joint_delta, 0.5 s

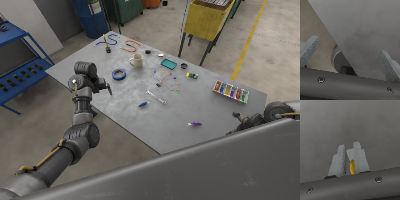R joints 65 91 -124 126 -35 -30 -77, 184 -493 48, 2 0 -100, 11 -99 0, 15. L joints 37 -9 1 73 -22 -112 25, 613 161 117, 0 0 -100, 0 -100 0, 110. Torso joints 900. Base. Camera 118 -19 723, 53 -14 -84, -26 -97 0

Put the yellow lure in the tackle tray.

R568527619402392618600493 L500500500501500500500500 B500500500
